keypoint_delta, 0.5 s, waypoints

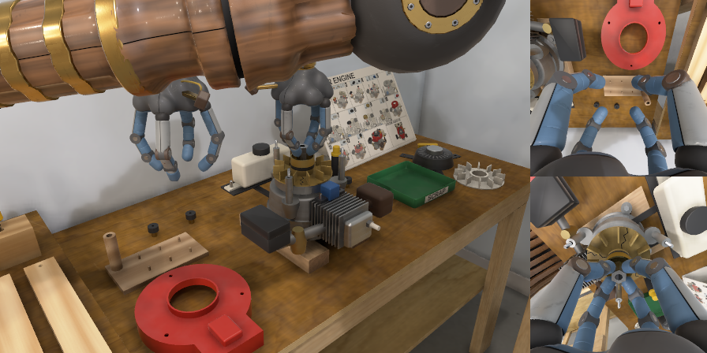R 69 396 938, 0 100 0, 60 0 80, 23, tips 0 -21 179, 21 0 179, 0 22 179, -21 0 179. L -173 344 759, 0 100 0, -12 0 -99, 65, tips 0 42 179, 43 0 179, 0 -43 179, -42 0 179. Base. Camera 1373, -2 45 89, 100 4 0

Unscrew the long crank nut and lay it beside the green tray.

R500500500530499511472499490t500525483i465500475m501465475r534500475 L500500500500500496501500505t500500500i500500500m500500500r500500500 B500500500
